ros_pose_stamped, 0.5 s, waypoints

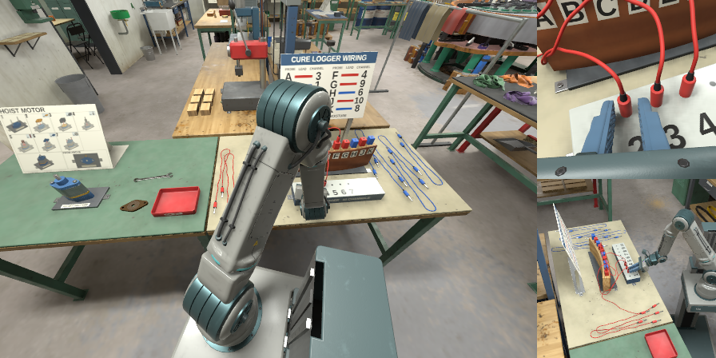R -102 -483 70, 6 -86 -51, -100 -5 -3, 22. Base. Head -77 47. Camera -59 71 680, 15 -66 -73, -97 -22 0
pose: {position: {x: -0.1022, y: -0.4829, z: 0.0704}, orientation: {x: 0.626, y: -0.603, z: 0.368, w: 0.331}}
gripper: {position: 0.0224}
base: {forward: 0.0000, left: 0.0000, turn_left: 0.000}
head: {pan: -1.344, tilt: 0.821}

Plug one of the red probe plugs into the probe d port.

pose: {position: {x: -0.0731, y: -0.4205, z: 0.1131}, orientation: {x: 0.677, y: -0.671, z: 0.086, w: 0.289}}
base: {forward: 0.0001, left: 0.0000, turn_left: 0.001}
